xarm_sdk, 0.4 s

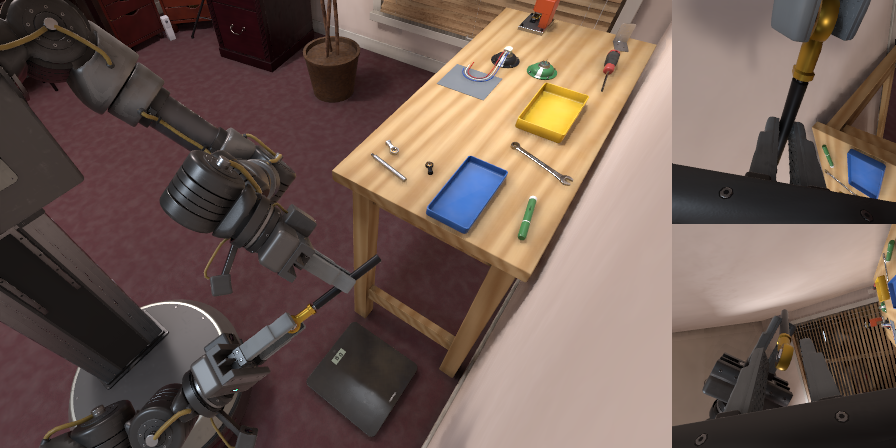R 549 202 189, 34 88 34, -5 38 -93, 32. L 577 284 225, 72 29 -62, -68 48 -56, 11. Camera 747 85 683, -40 46 -79, 79 61 -5
right.set_servo_cartesian([549.1, 202.2, 188.6, -69.9, 9.8, -17.8])
right.set_gripper_position(246)
left.set_servo_cartesian([576.5, 284.1, 225.4, -138.0, 32.8, -99.0])
left.set_gripper_position(87)

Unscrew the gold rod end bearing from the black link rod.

right.set_servo_cartesian([548.6, 201.8, 187.8, -43.5, 62.2, 21.8])
left.set_servo_cartesian([576.2, 284.1, 225.7, -137.9, 32.8, -99.0])
left.set_gripper_position(2)
